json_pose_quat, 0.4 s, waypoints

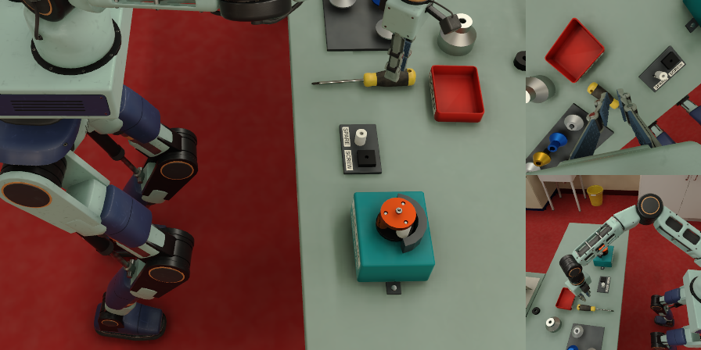R 592 49 855, 0 -1 -100, -53 -85 1, 20. Base. Camera 337 -857 1891, 1 54 -84, 100 0 1
{"arm": {"position": [0.592, 0.049, 0.855], "rotation": [0.004, 0.962, -0.273, 0.001], "gripper": 0.020}, "base": [0.000, 0.000, 0.000]}

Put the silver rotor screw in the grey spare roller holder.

{"arm": {"position": [0.587, 0.001, 0.866], "rotation": [0.003, 0.762, -0.647, 0.000]}}
